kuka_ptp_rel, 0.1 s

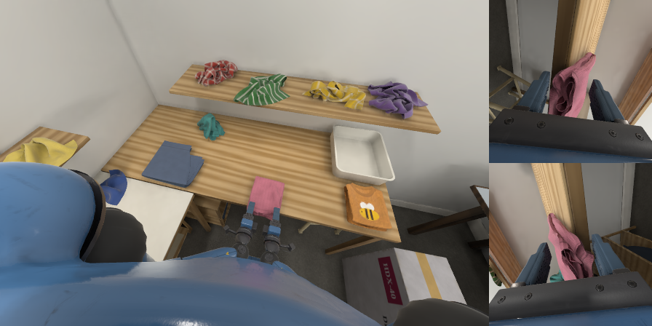R joints -57 -22 92 -82 -55 13, 389 -67 793, 95 -1 -31, -31 1 -95, 65. L joints -58 -22 91 -82 -54 12, 389 55 793, 95 -1 -31, 31 0 95, 63. Torso joints 695. Base. Camera 100 17 1610, 56 14 -82, 24 -97 0

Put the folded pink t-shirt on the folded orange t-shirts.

R: PTP_REL {A1 -0.04, A2 -0.03, A3 0.38, A4 0.31, A5 -0.11, A6 -0.44}
R: GRIP(59.8)
L: PTP_REL {A1 0.23, A2 -0.14, A3 0.69, A4 0.42, A5 0.14, A6 -0.74}
L: GRIP(57.5)
